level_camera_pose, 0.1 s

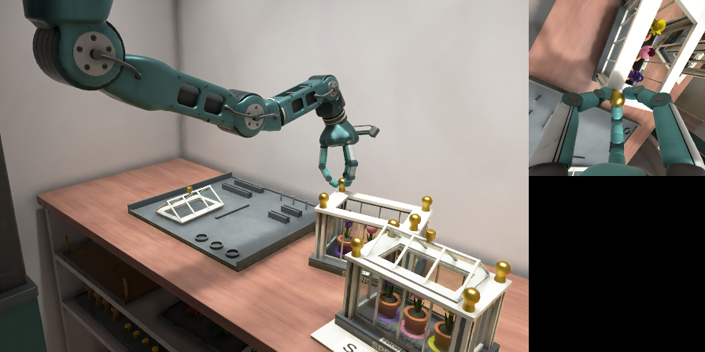R 211 388 1054, 11 93 -34, -58 -22 -78, 20, tips 0 -18 153, 16 9 152, -15 9 153. Base. Camera 573, 1 34 94, 100 -2 0
R553597513511593466442478422020t500500500i500500500m500500500 B500500500

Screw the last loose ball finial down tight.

R553597513515593468453478414021t500498500i501501500m499500500
